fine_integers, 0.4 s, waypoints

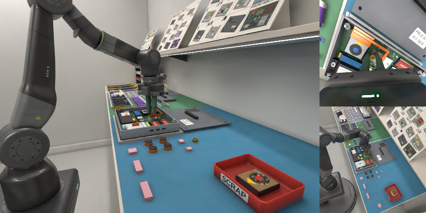R 497 150 48, 0 0 -100, 62 -78 0, 16. Base. Camera 322 -582 256, 27 93 -24, 96 -29 -3
49653,15019,4771,-29657,-10335,-83,1639,0,0,0

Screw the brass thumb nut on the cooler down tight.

49629,14972,4806,-28604,-12956,-75,3137,-8,2,0
